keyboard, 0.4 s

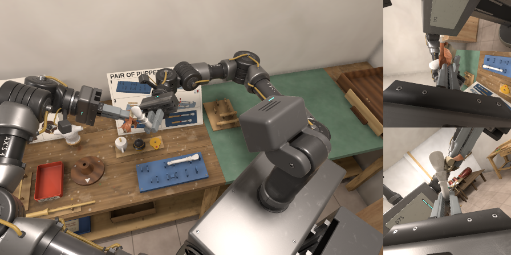R -85 597 446, -15 -8 -99, -89 44 10, 13. L -150 547 447, 93 36 2, -36 93 10, 2. Base. Camera 1047, 4 80 60, 100 -5 0

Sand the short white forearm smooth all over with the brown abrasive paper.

R> x13 L> d3 r2 w3 l1 x2
